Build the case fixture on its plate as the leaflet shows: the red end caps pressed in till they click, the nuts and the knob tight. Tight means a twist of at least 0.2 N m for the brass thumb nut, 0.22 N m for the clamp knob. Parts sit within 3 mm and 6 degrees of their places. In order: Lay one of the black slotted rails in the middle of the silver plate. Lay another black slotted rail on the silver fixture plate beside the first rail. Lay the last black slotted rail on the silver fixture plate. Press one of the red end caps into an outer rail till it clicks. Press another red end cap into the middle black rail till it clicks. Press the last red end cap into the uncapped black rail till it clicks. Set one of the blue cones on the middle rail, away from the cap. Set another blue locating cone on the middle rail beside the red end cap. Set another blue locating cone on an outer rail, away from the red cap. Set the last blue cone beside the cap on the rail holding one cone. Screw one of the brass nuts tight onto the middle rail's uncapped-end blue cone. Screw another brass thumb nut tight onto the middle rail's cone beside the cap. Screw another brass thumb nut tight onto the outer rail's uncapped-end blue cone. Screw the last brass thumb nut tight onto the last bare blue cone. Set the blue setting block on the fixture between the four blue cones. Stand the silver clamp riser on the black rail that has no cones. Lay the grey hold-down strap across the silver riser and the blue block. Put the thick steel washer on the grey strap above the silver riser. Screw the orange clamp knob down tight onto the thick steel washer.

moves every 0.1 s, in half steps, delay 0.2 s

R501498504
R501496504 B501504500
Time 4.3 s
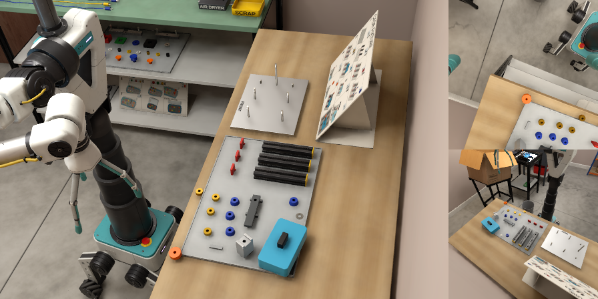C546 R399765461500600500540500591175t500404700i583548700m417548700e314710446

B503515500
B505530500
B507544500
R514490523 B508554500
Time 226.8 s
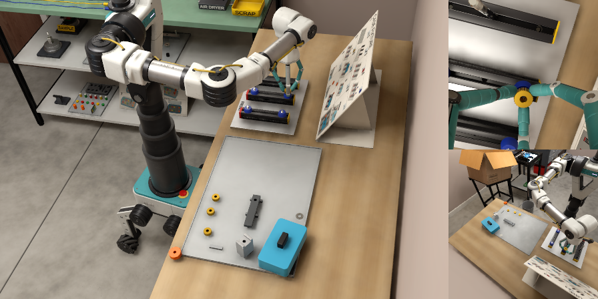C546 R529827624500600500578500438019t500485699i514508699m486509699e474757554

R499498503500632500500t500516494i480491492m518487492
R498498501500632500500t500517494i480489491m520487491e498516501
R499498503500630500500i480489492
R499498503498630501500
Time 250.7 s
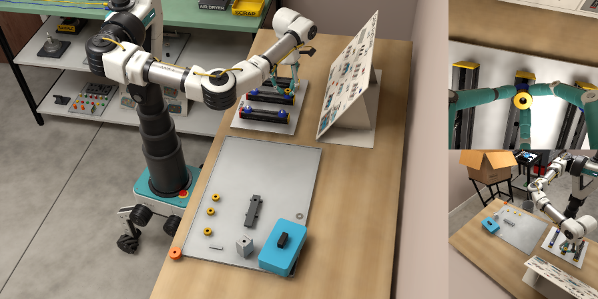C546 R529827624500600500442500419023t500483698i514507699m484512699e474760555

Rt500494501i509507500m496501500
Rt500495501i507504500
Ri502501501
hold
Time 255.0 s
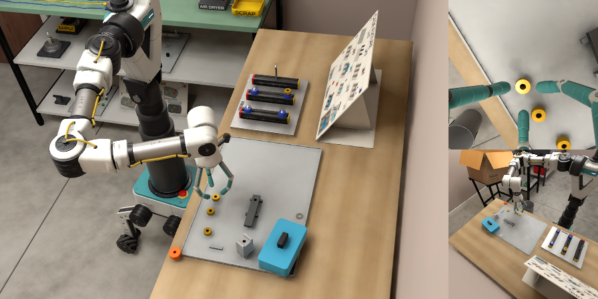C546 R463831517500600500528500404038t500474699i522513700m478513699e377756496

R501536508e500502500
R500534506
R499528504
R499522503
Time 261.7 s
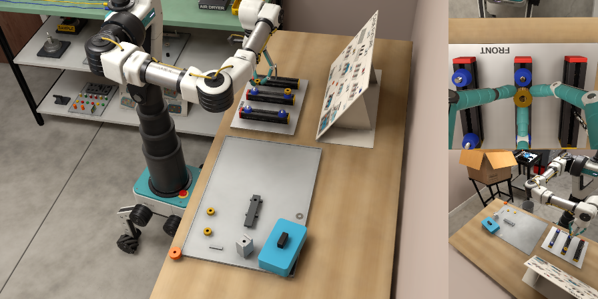C546 R502820632501600500572499569020t500483698i514508699m485508698e471757549

R489508506
R489508504
R489508504
R491506505
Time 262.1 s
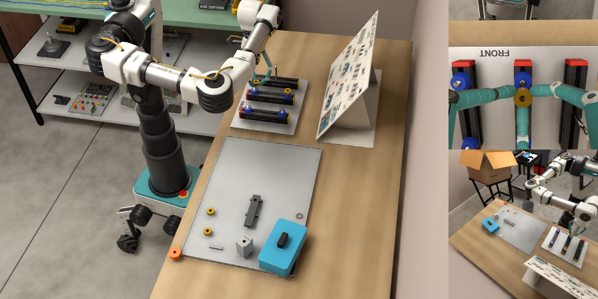C546 R501822632501600500572499569020t500483698i514508699m485508698e471758549

R491508505499500503500
R493508505
R497510503
R499510503
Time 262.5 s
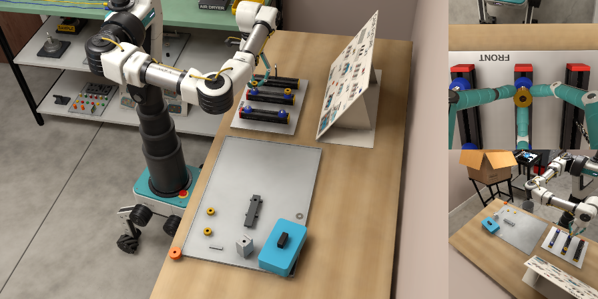C546 R499823632500600500572500569020t500483698i514508699m485508698e471759549

R499512503
R499512503
R499510503
R499506503t500508498i488491495m512494496
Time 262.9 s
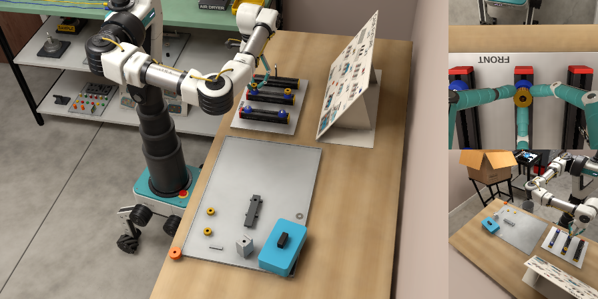C546 R499825633500600499572501569020t500483698i514508699m485508698e471760549

R499498503
Rt500510497i486490494m514493495
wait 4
R499498503500508500500
R499498503499544498500
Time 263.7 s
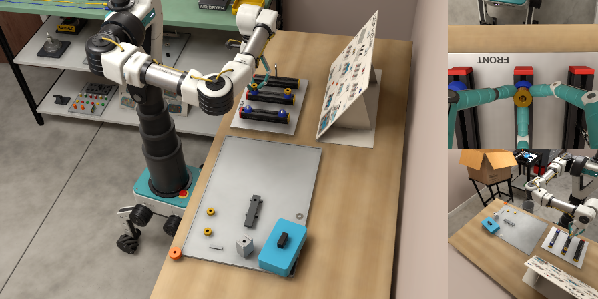C546 R499826633500600500572501569019t500483699i513508698m486508698e471760549

R501500502499586498500
R499500503499616498500
R499500503502628499500
R499498503502630499500t500511497i484491494m513491495
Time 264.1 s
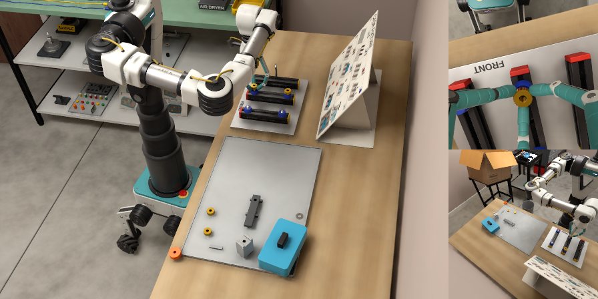C546 R499826633500600499590500543019t500483699i514507698m486508698e471761549

R501498502500630500500t500512496i483490493m515490494
R499500503500630500500t500513496i482490493m516490494
R499500503500632500500e496522501
R499500503499632498500
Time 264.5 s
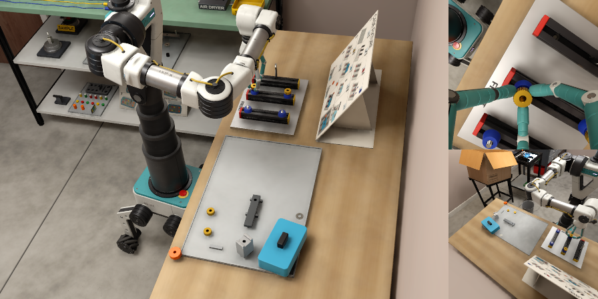C546 R499826633500600500594500466019t500483699i514507698m486508698e471763549

R499498503499632498500t500514496i482489492m517489493e499504498
R499500503500630500500e501488496
R499500503500630500500
R499498503500630500500t500511497i485490494m514491495
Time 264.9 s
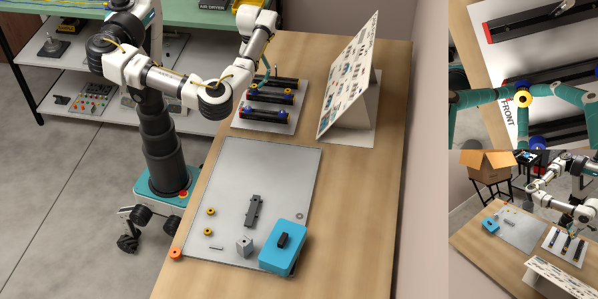C546 R499826632500600500541500409019t500484699i513508698m486508698e470765550

R499500503500632500500t500508497i488492495m511493496
R499500503500632500500t500509497i487492494m512492495
R499500503499632498500t500511496i485490493m514491494e499500498
R499498504499630498500t500513496i482489493m516490494e501486497
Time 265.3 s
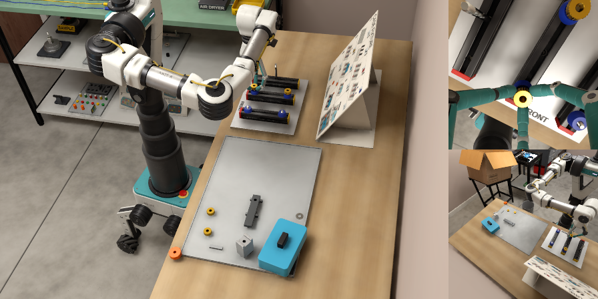C546 R499826632500600500463500407020t500483699i514508698m486508699e471765549

R501498504499630498500t500514496i482489493m517489493
R501498502500630500500t500513496
R501500502500632500500i481489492
R501500502500632500500
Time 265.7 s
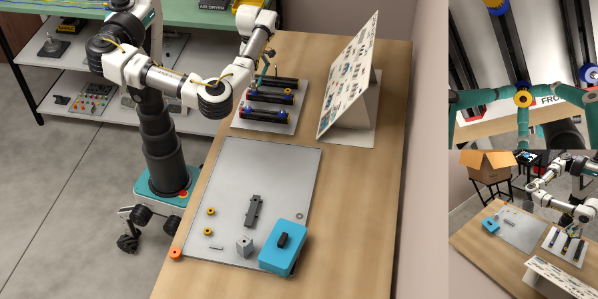C546 R499826632501600500408500461019t500484698i514508698m486508698e471764549

R501500502500632500500e499498498
R501498502500630500500e501484496
R501498502500630500500
R501498502500630500500
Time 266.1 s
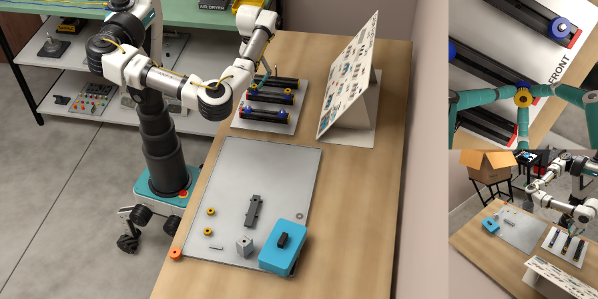C546 R499826632500600500408500539019t500484698i514508698m486508698e470766550

R501500502500632500500
R501500502500632500500
R501500502500624500500
R501498502500586500500
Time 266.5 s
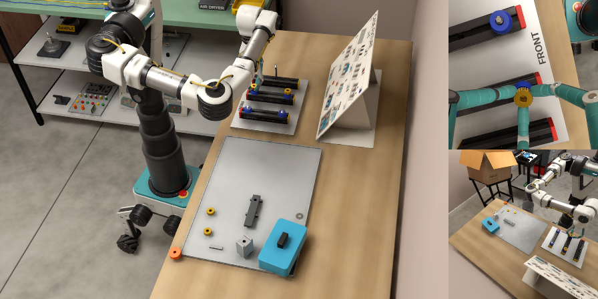C546 R499826632500600500464500593019t500484698i514508698m486508698e470766549

R501498502499544498500
hold
hold
hold
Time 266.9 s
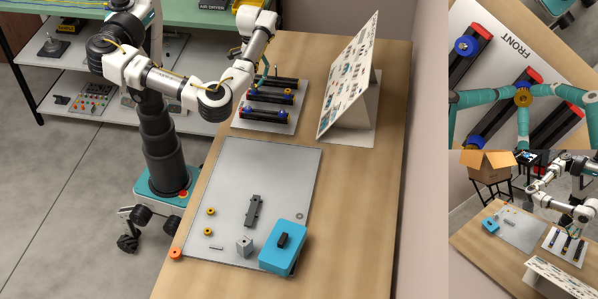C546 R499826633500600500511500599019t500484698i514508698m486508698e470768550

R501500502498496501500t500510497i485491494m512491495
R501500502498486501500t500503499i495497498m504497498
R501498502500446500500t500499500i501500500m499500500
R501498502500402500500t500499500i501500500m499501500
R499498503500372500500t500498500i502500500m499502500
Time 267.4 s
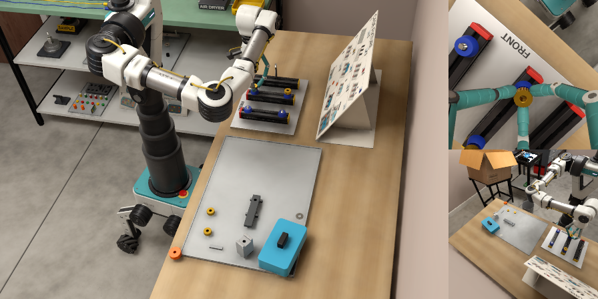C546 R499826633500600500509500600020t500484698i514508698m486508698e470768550

R499500503498360501500t500498500m499502500
R499500503498358501500m499501500
R499498503500358500500
R499498503500358500500
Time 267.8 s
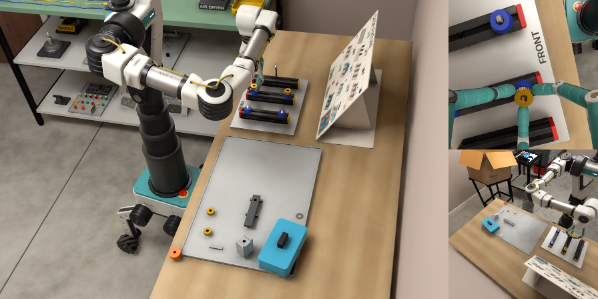C546 R499826632500600500445500584025t500481698i517509699m484509698e471765549

R498498501500358500500
R499498503498356501500
R499498503500356500500
R499498503500358500500
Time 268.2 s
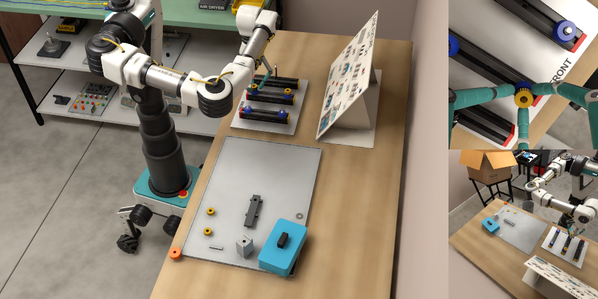C546 R499827632500600500401500512026t500481698i517509699m483509698e471762549

R499500503500358500500
R499498503500358500500i500501500m499500500
R499498503498358501500i501501500
R499498503498358501500
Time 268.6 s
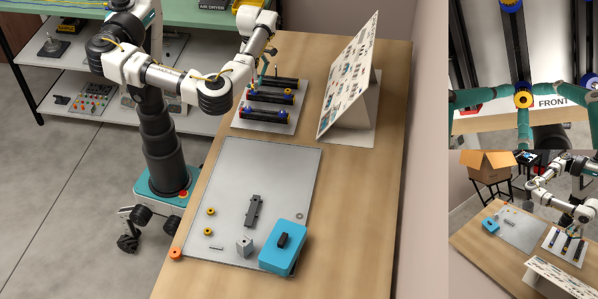C546 R499827632500600500427500432026t500481698i517509698m483509698e471759549

R499498503500358500500t500499501m499501501
R499498503500356500500t500498501i501501501
R499498503500356500500i501501501m499501501
R499498503500358500500
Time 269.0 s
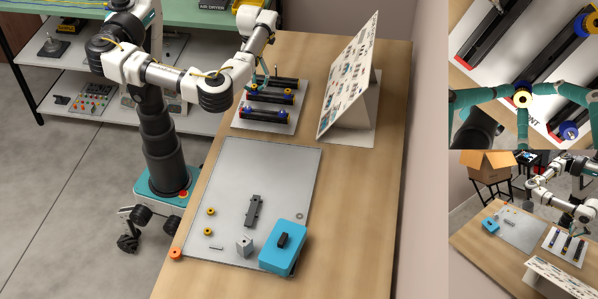C546 R499827632500600499504499400027t500480699i518510699m482510699e471757549

R499498503500358500500t500499500
R499498503498358501500
R499500503498358501500
R499500503498358501500
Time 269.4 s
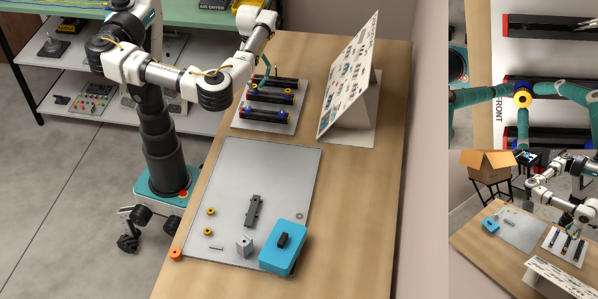C546 R499826633501600500579500439030t500479699i519511699m481511700e471755548

R499498503499358503500
R499498503501356502500
R499498503500364500500
R501498502500406500500
